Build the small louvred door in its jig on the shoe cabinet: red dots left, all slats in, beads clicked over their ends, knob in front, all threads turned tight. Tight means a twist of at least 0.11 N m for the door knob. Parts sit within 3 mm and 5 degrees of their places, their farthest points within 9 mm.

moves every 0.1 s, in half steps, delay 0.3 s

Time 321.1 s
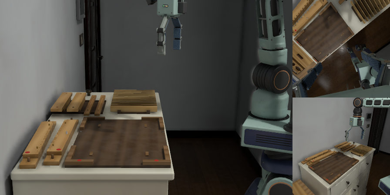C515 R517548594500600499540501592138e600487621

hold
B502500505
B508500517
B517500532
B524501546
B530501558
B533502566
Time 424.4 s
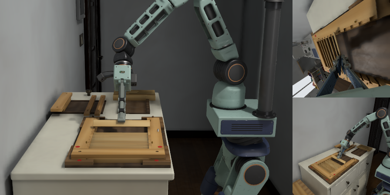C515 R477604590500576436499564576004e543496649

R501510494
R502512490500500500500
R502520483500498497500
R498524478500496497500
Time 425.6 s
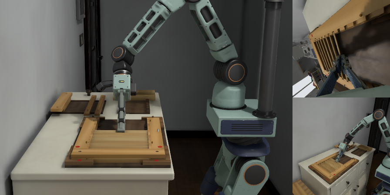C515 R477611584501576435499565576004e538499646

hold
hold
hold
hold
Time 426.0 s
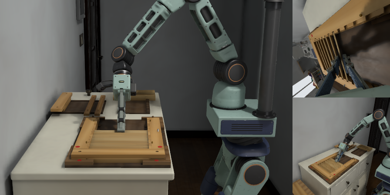C515 R477611584501576435499565576016e538499646

hold
R499492508
R498480517
R500464534501500502500
R501454554503500500500
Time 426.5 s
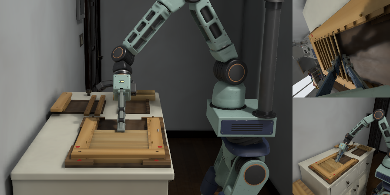C515 R477611584501576435499565576013e538498646

R503460578507500499500
R504474598514500498500
R507488609518500500500
R507496609520500499500
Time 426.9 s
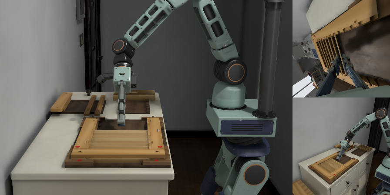C515 R477603594500577436499564577013e545494651

R508500610520498499500
R508500610521498501500
R510500609521500501500
R508500610520500499500
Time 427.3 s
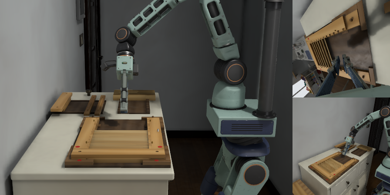C515 R478600617500585447499553585013e551492655

R507500609520500499500
R506500610523500499500
R507500611523500499500
R508500610521498501500
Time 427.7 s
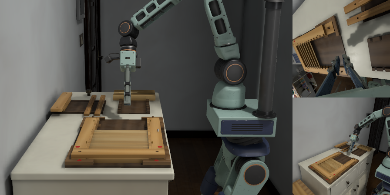C515 R480600641500591460499540591013e554490658

R508500610521500501500
R508498610521500501500
R507500609520500499500
R507500609520500499500
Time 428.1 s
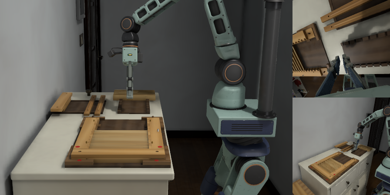C515 R482600666499597474499526597013e555490661

R506502604521500501500
R508504597521500501500e487506503
R506514576516500500500
R502524553510500499500
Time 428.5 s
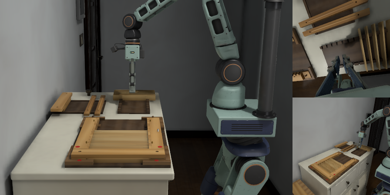C515 R483600690499599489499511599013e553491664

R503526531507500499500
R502520512
R501510502
hold
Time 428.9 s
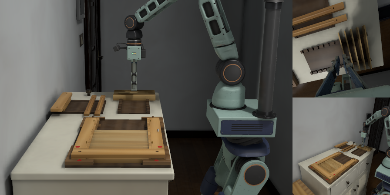C515 R485604705499600499499501600013e549492665

hold
R499500498
hold
hold
